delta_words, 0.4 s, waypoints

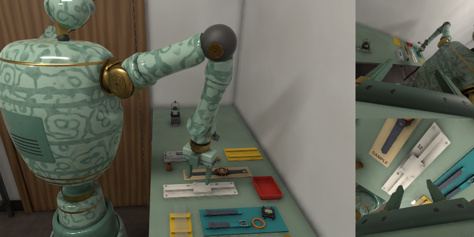R 73 613 793, -1 100 0, 86 1 -51, 60. L -443 279 1283, 80 30 -51, -39 -39 -84, 110. Base. Camera 1499, 0 43 90, 100 0 0

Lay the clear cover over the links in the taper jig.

R left 52 down 2 near 123 ccw 28 L right 0 B500500500
